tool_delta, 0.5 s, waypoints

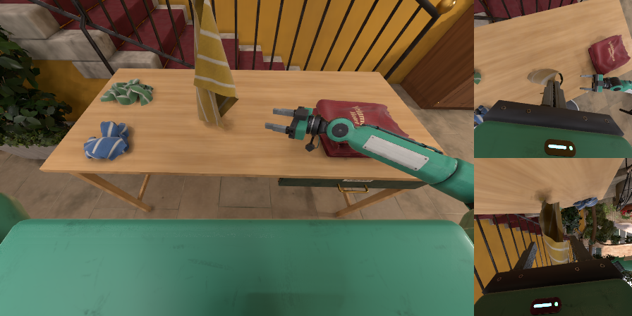R 127 400 421, -87 21 44, -45 1 -89, 70. L -107 82 528, 34 88 33, 83 -12 -54, 2. Base. Head 0 57. Camera 1382, 0 84 54, 100 0 0

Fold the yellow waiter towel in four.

R499508503505499501497 L499500501500500462501 E500500
